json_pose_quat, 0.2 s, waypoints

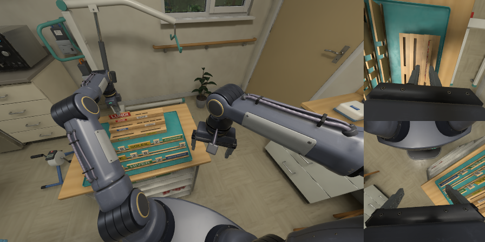R 309 -10 1025, 0 0 -100, 0 100 0, 110. L 505 563 909, 0 0 -100, 86 50 0, 24. Base. Camera 50 24 1432, 66 19 -72, 27 -96 0
{"right": {"position": [0.309, -0.010, 1.025], "rotation": [0.001, 0.000, -1.000, 0.001], "gripper": 0.110}, "left": {"position": [0.505, 0.563, 0.909], "rotation": [0.000, 0.498, 0.867, 0.001], "gripper": 0.024}, "base": [0.000, 0.000, 0.000]}

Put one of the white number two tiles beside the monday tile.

{"right": {"rotation": [0.001, 0.000, -1.000, 0.000]}, "left": {"position": [0.485, 0.524, 0.910]}}
